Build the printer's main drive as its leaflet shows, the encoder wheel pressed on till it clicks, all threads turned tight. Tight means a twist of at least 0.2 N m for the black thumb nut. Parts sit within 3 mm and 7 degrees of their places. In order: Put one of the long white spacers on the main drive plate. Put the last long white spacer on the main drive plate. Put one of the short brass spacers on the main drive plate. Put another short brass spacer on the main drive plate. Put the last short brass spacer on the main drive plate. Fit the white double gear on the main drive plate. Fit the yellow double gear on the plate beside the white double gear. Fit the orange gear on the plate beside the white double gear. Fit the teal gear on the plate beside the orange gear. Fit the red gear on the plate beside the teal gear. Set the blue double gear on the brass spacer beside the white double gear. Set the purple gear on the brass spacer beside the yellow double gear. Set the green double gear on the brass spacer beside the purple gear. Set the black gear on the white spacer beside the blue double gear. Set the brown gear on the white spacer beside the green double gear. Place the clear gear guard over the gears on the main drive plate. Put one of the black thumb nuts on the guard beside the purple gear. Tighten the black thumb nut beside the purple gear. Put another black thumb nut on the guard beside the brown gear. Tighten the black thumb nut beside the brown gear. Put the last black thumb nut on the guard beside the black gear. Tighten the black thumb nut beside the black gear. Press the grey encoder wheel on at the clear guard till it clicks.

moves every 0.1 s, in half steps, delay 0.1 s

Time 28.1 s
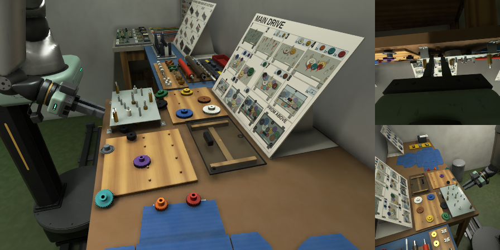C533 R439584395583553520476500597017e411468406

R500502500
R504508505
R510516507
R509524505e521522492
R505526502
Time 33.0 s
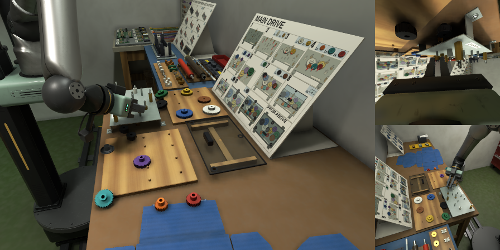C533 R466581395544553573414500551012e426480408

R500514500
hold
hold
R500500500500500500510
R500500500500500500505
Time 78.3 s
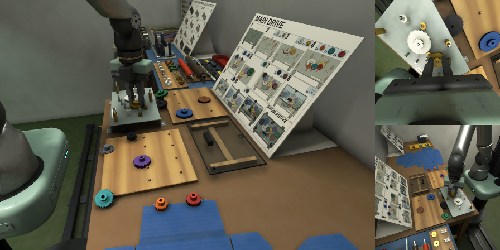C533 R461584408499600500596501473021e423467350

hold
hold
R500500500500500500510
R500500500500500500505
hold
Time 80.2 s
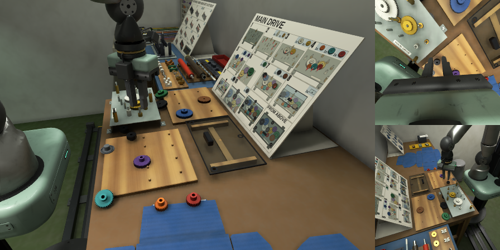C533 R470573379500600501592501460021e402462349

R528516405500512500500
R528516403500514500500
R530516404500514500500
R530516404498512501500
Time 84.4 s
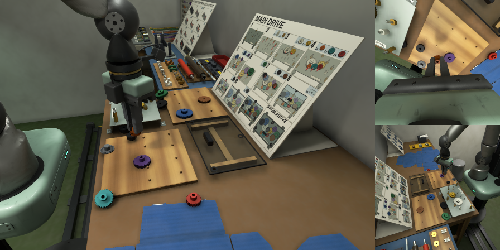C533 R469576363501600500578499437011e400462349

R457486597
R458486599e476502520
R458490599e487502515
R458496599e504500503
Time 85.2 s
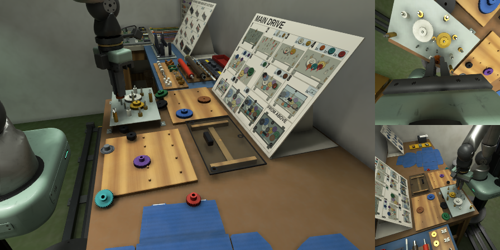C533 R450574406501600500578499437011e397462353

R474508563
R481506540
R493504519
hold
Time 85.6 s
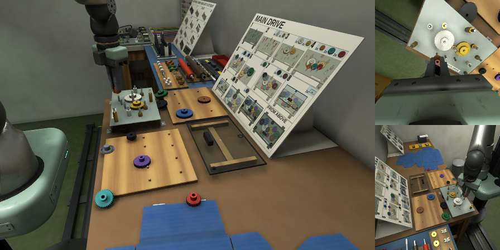C533 R445575418500600500578500438011e413464351

R500500500
hold
hold
R501508497
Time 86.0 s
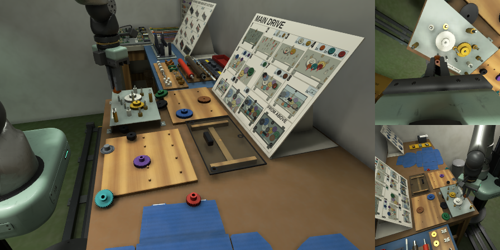C533 R444576419500600500578500437011e414464351

R499516498
R500518500
R500514500
R500516500
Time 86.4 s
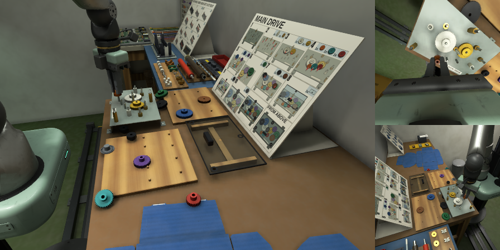C533 R444579418500600500578500437011e417465351

R498520501
R500522500
R500518500
hold
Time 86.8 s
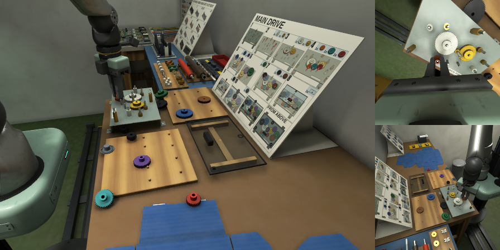C533 R444583418500600500578500437011e421466352

hold
hold
R499500498500500500506
hold
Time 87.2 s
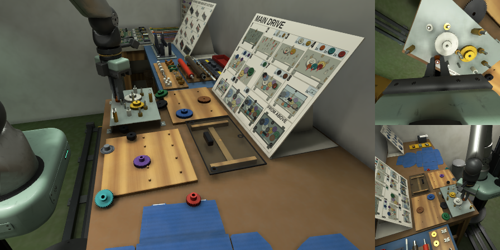C533 R444584418500600500578500437011e422467352

hold
hold
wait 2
R501486502
R501474502e484494490
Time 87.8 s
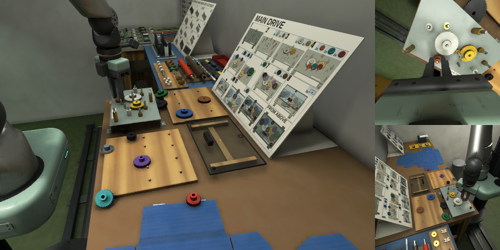C533 R444584418500600500578500437017e422466352

R498470501e480492490
R499476498e478494495
R499486498e484496499
Re496500500
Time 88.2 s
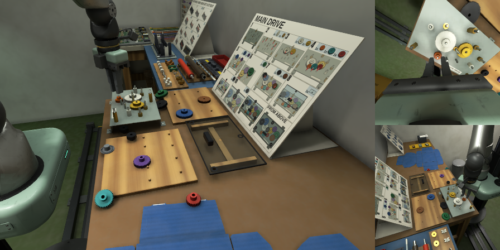C533 R444578418501600500578500437017e417465351

hold
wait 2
R501500497 B500502500
R502500490 B500505500
R504500485 B500508500
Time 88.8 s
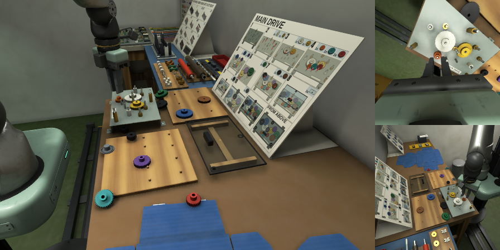C533 R444577418500600500578500437017e417465351

R504500480 B500510500
R504500476 B500512500
R505500473 B500513500
R508500474 B500514500
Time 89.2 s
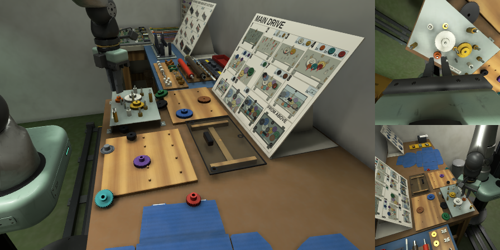C533 R444577418500600501578500437017e410464354

R508500474 B500513500
R505500478 B500512500
R504500480 B500510500
R503500488 B500507500
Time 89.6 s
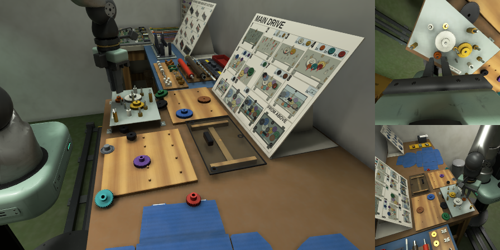C533 R444577418500600501578500437017e401463361

R502500490 B500504500
hold
hold
hold
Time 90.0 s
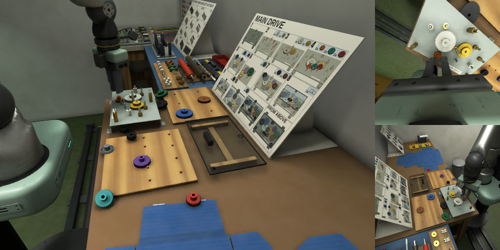C533 R444577418500600500578500437017e398462364

hold
R500484496
R503468488499502503500
R506466462498504505500
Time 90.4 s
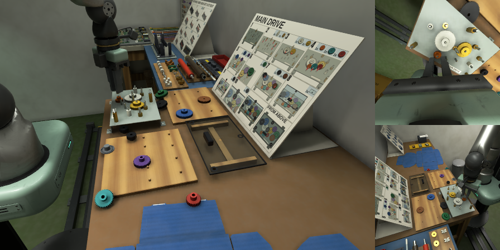C533 R445576418500600501578500437017e394462365

R513476430500508509504
R514488412499510512500
R517500404498512514500
R519506398498512514500
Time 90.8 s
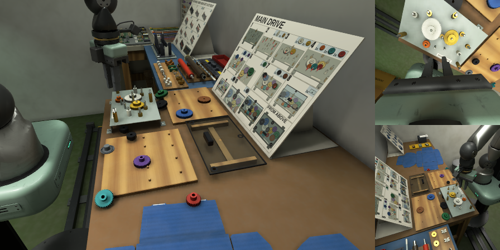C533 R447570404494600500574504433021e383463369

R516506398500512513500
R518510401500512513500
R518512401497512512500
R520514400497512512500
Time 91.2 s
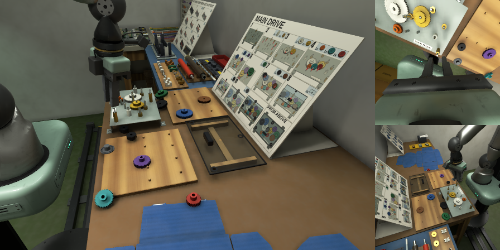C533 R451572382484599501567512427021e388463366

R518516401500512513500
R518518401500512513500
R518518401500512513500
R519518403500514513500
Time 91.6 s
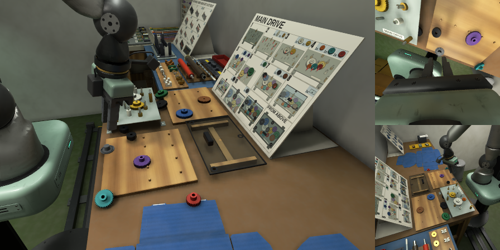C533 R455575360474596503558519421021e399462358

R520518402501514511500
R518518401501512511500e552516432
R517518404500512513500e549522426
R518516410501512513500
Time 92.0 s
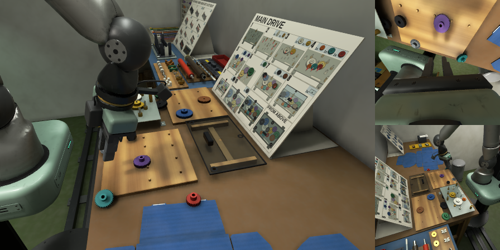C533 R458579341466594507549524416021e412465345

R515514423501512511500
R510510440499508507500
R507506464500504504500
R503504483
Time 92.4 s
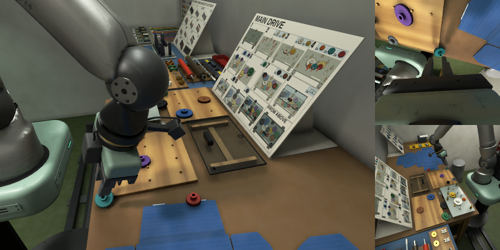C533 R462582321458590512538529412021e420470332

hold
hold
hold
R501486502503504496500
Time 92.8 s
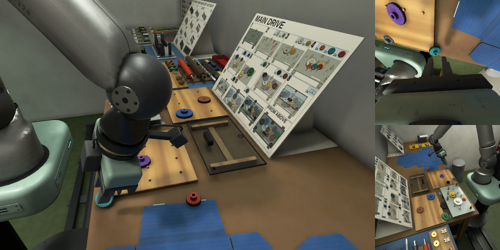C533 R462583319457590512537530412021e421471330

R500474500510510493500
R499480498517518485500
R498496496526526479500
R496506497528528476500
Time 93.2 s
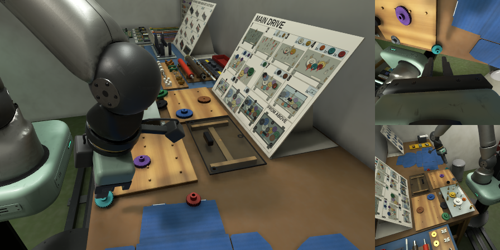C533 R462579319464591522532534412021e417469331

R500512496527526477500
R501512497518520483500
R499510498512512488500
R500504500506506493500
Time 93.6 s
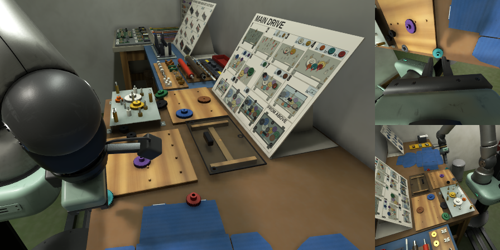C533 R462581318485589543522546414021e413469328

hold
hold
hold
R498512505
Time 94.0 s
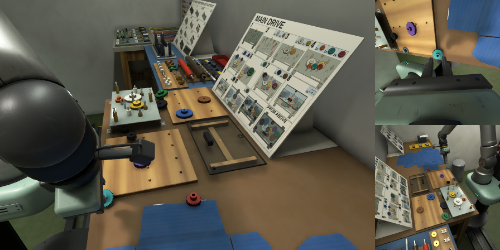C533 R462582318489588546521547415021e412469327

R495522513
R494528516
R494530516
R497526512498500501500
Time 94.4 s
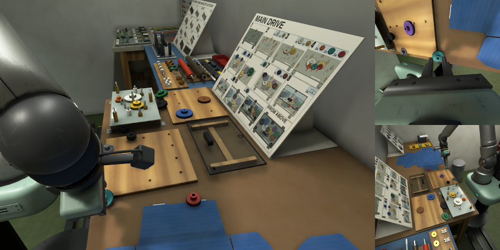C533 R461587321489588546521547415021e413470326

R499518507
R498510505
hold
hold
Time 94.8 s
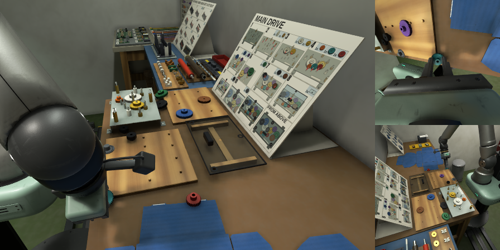C533 R460590323488588545521547414021e414471325

R502498499500500500488
hold
R500500500
hold
R500500500500500500497
R500500500500500500507
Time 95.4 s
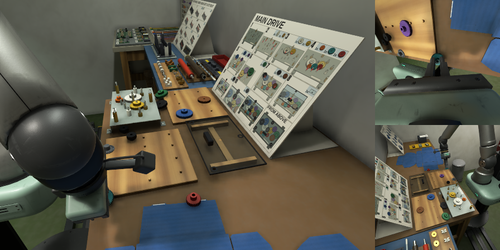C533 R461590323488588545521547414011e414471325

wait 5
Re509498509
Re515496517
Re516498521
Re516498521
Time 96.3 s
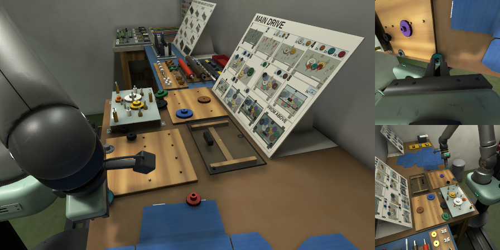C533 R461590323488588545521547414011e416470327

Re516498519
Re516498519
R500488500
R499470503
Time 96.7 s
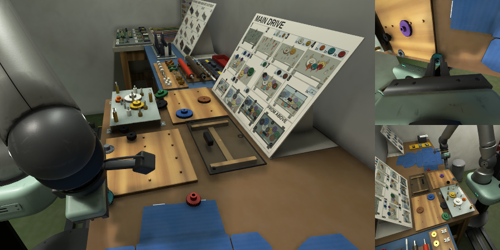C533 R461590323488588545521547414011e420470331

R495456522497500499500
R491452553492498497500
R488458578488496497500
R487470594488496497500
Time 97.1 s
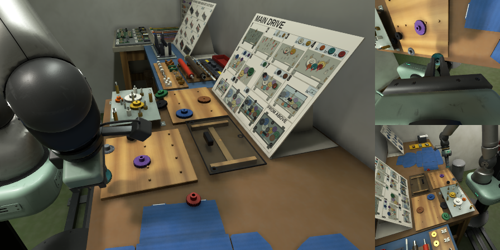C533 R459580330490591541523542412011e412466340

R487478601488496497500
R486480602485496496500
R486480602485494496500
R486480602487494495500
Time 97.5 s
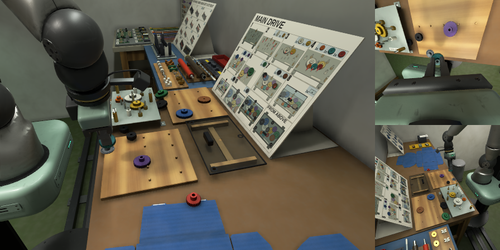C533 R456575353491595530527531409011e397462356

R486480602487496495500
R486480602487496495500
R486482602487496495500
R486484602487496495500
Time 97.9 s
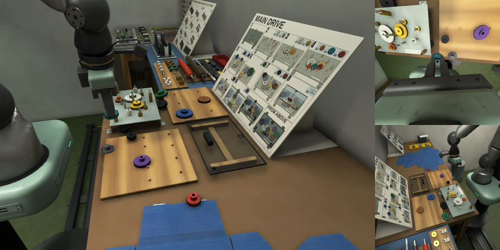C533 R453571375494598518531519407011e383463364

R487494601487496495500
R488510603487496495500
R488522598487496495500
R490526591489496494500
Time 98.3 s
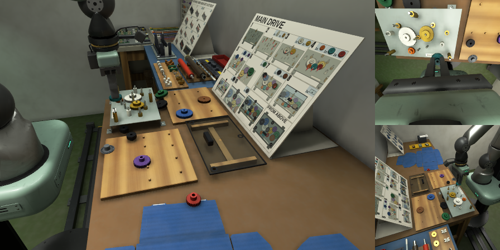C533 R450571398498600507535507406011e380463366

R492522572492496497500
R494514549495498498500
R497508528
hold
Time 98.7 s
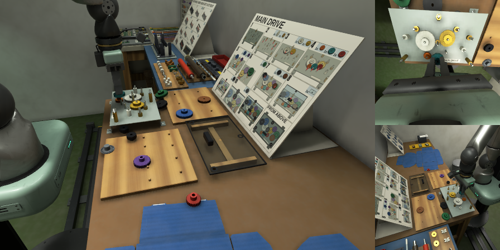C533 R448575412500600500537500407011e392462365

R501500502
hold
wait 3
R501500497
hold
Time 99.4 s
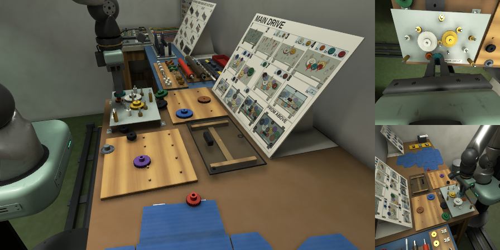C533 R448576412500600501537501407011e393462364

hold
R500502500
R500510500
R500516500
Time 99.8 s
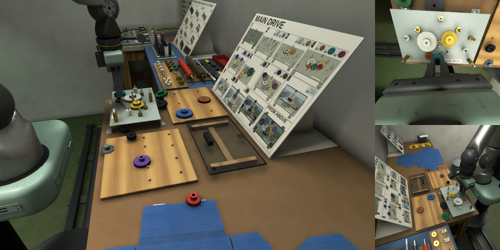C533 R448576412500600501537501407011e393462364

R500516500
R500514500
R500516500
R502520499
